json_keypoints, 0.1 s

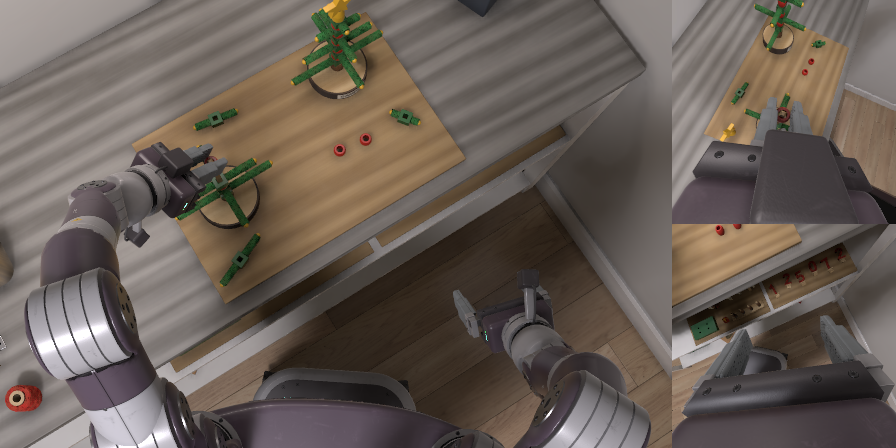R 331 -228 971, 56 21 -80, 35 -94 0, 94. L 488 212 1051, 55 -48 -69, -65 -76 1, 21. Base. Camera 148 8 2163, 22 1 -97, 7 -100 1
{"right": {"points": [264.3, -252.5, 1067.1, 311.5, -174.4, 970.6, 351.3, -281.2, 970.9]}, "left": {"points": [422.4, 268.9, 1133.0, 475.0, 196.3, 1050.6, 501.6, 227.3, 1050.4]}, "base": [0.0, 0.0, 0.000]}

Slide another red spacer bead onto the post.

{"right": {"points": [264.5, -252.4, 1067.0, 311.8, -174.3, 970.5, 351.6, -281.1, 970.9]}, "left": {"points": [421.9, 268.7, 1097.8, 481.4, 204.1, 1015.4, 494.4, 219.3, 1015.3]}, "base": [0.0, -0.1, 0.000]}
